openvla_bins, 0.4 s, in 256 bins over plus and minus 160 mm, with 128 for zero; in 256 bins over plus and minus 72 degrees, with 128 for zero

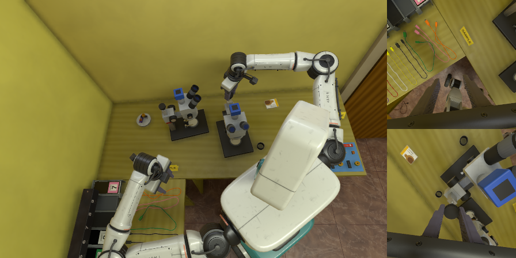R 180 -170 1119, 2 35 94, -65 72 -25, 36. L -111 226 941, 16 45 88, 42 -84 35, 60. Base. Camera 1240, -16 -45 -88

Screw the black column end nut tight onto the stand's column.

128 130 129 128 128 128 51 128 128 128 128 128 128 119 128 128 128
